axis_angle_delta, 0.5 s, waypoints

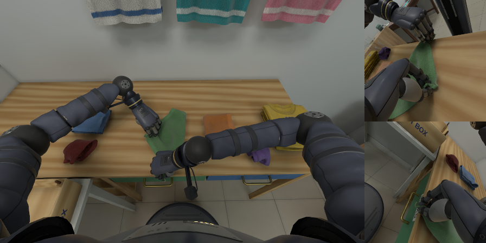R 280 66 799, 1 2 -100, 2 100 2, 0, tips 15 40 124, 22 53 126, 1 50 126, -13 47 122, -28 49 110. L 459 142 797, -4 -6 -100, 68 73 -7, 7, tips 15 -35 125, 21 -55 127, 4 -59 124, -13 -52 122, -28 -57 109. Base. Head 0 54. Camera 122 0 1356, 58 0 -81, 0 -100 0

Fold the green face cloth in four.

right position: 0.1 0.0 -0.1; rotation: -0.71 0.18 0.68 0.5; thumb: 0.3 3.1 -1.5; index: -0.3 -1.8 -0.8; middle: 0.3 -1.0 -0.5; ring: 0.0 0.0 0.0
left position: -0.2 -0.1 -0.4; rotation: 0.18 0.76 0.62 0.8; gripper: 0.0; thumb: 0.3 -3.4 -1.3; index: -0.2 2.2 -0.8; middle: 0.0 0.8 -0.2; ring: 0.0 0.4 -0.1; little: 0.1 0.7 0.0
base: 0.0 0.0 0.0
